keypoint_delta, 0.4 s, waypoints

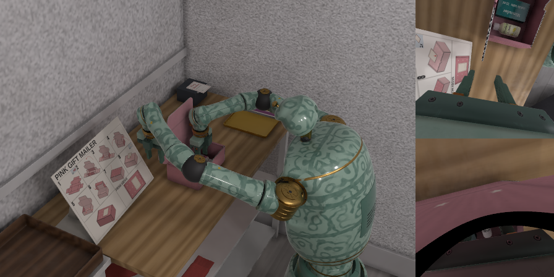R -17 1445 1947, 3 100 7, 48 -8 87, 47. L -190 1296 1732, 5 99 10, 88 0 -48, 45. Base. Camera 2276, 0 57 82, 100 -1 0

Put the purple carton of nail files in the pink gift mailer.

R505429507502500504498501496 L500500500 B500500500
